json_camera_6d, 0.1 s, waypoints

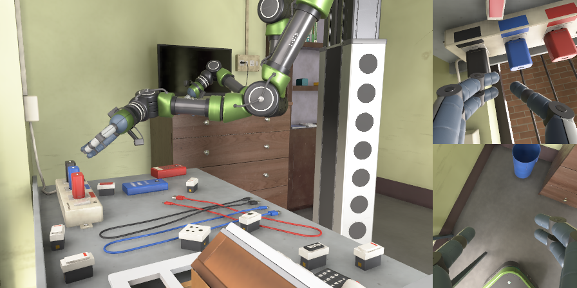R -143 -150 1597, -44 83 34, 52 -8 85, 82, tips 0 -50 145, 12 49 146, -12 49 146. L -340 16 906, -68 66 -31, 31 -12 -94, 15, tips 0 16 144, 12 -16 145, -12 -16 146. Base. Camera 1003, 0 -99 -16
{"right": {"position": [-0.143, -0.150, 1.597], "rotation": [-0.731, -0.551, 0.403, 0.525, -0.076, 0.848], "gripper": 0.082, "thumb": [0.000, -0.050, 0.145], "index": [0.012, 0.049, 0.146], "middle": [-0.012, 0.049, 0.146]}, "left": {"position": [-0.340, 0.016, 0.906], "rotation": [0.661, 0.740, 0.124, 0.308, -0.117, -0.944], "gripper": 0.015, "thumb": [0.000, 0.016, 0.144], "index": [0.012, -0.016, 0.145], "middle": [-0.012, -0.016, 0.146]}, "base": [0.000, 0.000, 0.000]}

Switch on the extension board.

{"right": {"position": [-0.143, -0.150, 1.597], "rotation": [-0.731, -0.551, 0.403, 0.525, -0.077, 0.848], "gripper": 0.082, "thumb": [0.000, -0.051, 0.145], "index": [0.012, 0.049, 0.146], "middle": [-0.012, 0.049, 0.146]}, "left": {"position": [-0.323, 0.002, 0.833], "rotation": [0.872, 0.389, -0.297, -0.162, -0.343, -0.925], "gripper": 0.000, "thumb": [0.000, 0.005, 0.140], "index": [0.012, -0.006, 0.143], "middle": [-0.012, -0.005, 0.143]}, "base": [0.000, 0.000, 0.000]}
